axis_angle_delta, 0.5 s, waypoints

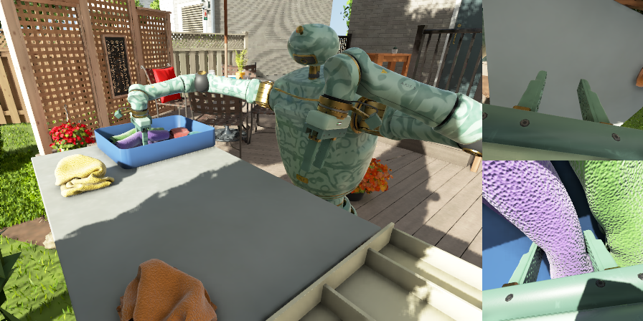R 582 -575 824, -1 -18 -98, 1 -98 18, 58. L 482 269 977, 17 -13 -98, 98 10 16, 45. Base. Camera 975 620 1232, -58 -72 -39, -78 62 1

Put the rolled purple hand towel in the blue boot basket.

right position: 0.1 0.9 3.5; rotation: 0.86 -0.38 0.35 0.3
left position: 0.0 0.0 0.0; rotation: 0.73 -0.55 0.41 0.5
base: 0.0 0.0 0.0
